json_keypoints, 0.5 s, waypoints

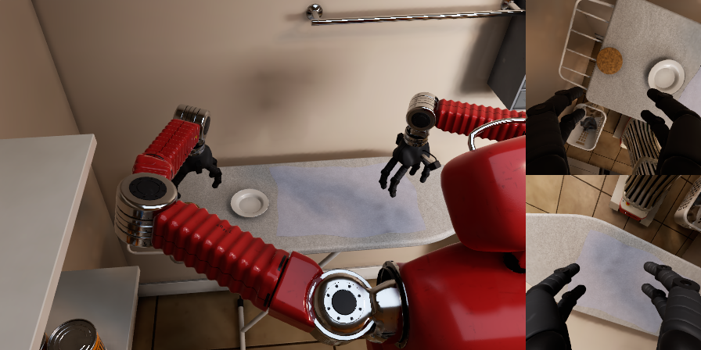R 537 -70 1051, 0 0 -100, -43 90 0, 92, tips 18 -56 147, 18 52 147, -18 52 147, -18 -52 147. L 559 501 1073, 14 9 -99, 33 -94 -4, 92, tips 18 56 147, 18 -52 147, -18 -52 147, -18 52 147. Camera -333 380 1944, 72 -5 -69, -8 -100 -1
{"right": {"points": [536.9, -69.8, 1171.2, 560.9, -120.1, 1051.2, 512.5, -19.4, 1051.3], "thumb": [18.4, -55.9, 147.0], "index": [18.4, 51.8, 147.0], "middle": [-18.4, 51.8, 147.0], "ring": [-18.4, -51.8, 147.0]}, "left": {"points": [541.7, 490.1, 1191.3, 577.4, 448.3, 1070.9, 540.3, 553.6, 1075.2], "thumb": [18.4, 56.0, 146.9], "index": [18.4, -51.7, 146.9], "middle": [-18.4, -51.7, 146.9], "ring": [-18.4, 51.7, 146.8]}}

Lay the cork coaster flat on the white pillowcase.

{"right": {"points": [532.2, -95.8, 1154.5, 562.2, -125.3, 1034.4, 501.6, -66.2, 1034.6], "thumb": [18.4, -40.8, 147.0], "index": [18.4, 37.6, 147.0], "middle": [-18.4, 37.6, 147.0], "ring": [-18.4, -37.6, 147.0]}, "left": {"points": [588.3, 527.9, 1109.5, 641.6, 518.2, 994.2, 592.5, 587.7, 997.1], "thumb": [18.4, 41.0, 146.9], "index": [18.4, -38.6, 146.9], "middle": [-18.4, -38.6, 146.9], "ring": [-18.4, 38.1, 146.8]}}
